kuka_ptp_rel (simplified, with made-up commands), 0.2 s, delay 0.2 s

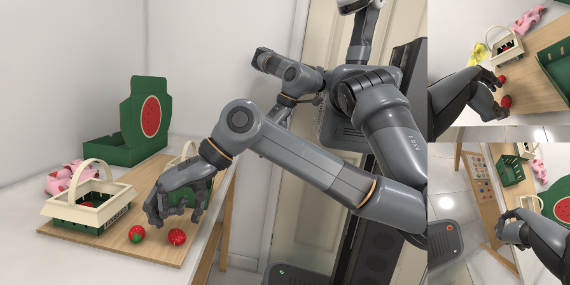R joints 107 21 -79 131 88 -88 92, 251 114 950, -19 -43 -88, 77 49 -40, 0, tips 35 77 94, 30 110 120, 6 40 65, -13 37 59. L joints -25 44 28 130 37 -79 31, 402 517 882, 1 0 -100, -89 -46 -1, 51, tips 17 -13 124, 27 -81 125, 6 -81 125, -13 -40 67. Torso joints 590. Base. Camera 228 859 1141, 30 -92 -27, -94 -33 7

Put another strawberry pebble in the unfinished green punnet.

L: PTP_REL {A1 -0.33, A2 -0.48, A3 -0.49, A4 -0.45, A5 -0.58, A6 0.93, A7 -0.32}
L: GRIP(53.6)
